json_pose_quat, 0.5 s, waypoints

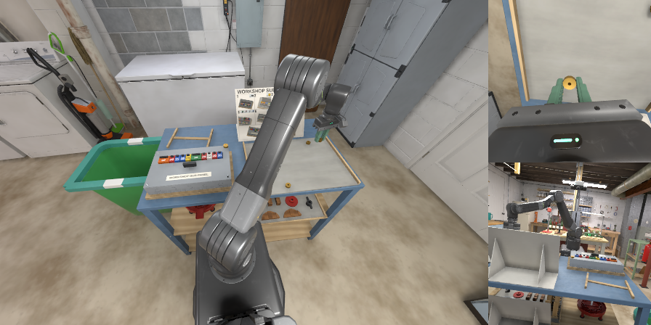R 467 -504 145, 0 -1 -100, -15 99 -1, 25. Camera -90 -17 667, 66 -12 -74, -18 -98 0
{"arm": {"position": [0.467, -0.504, 0.145], "rotation": [0.000, -0.076, 0.997, -0.003], "gripper": 0.025}}

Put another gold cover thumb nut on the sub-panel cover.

{"arm": {"position": [0.436, -0.360, 0.145], "rotation": [0.000, -0.491, 0.871, 0.003], "gripper": 0.000}}
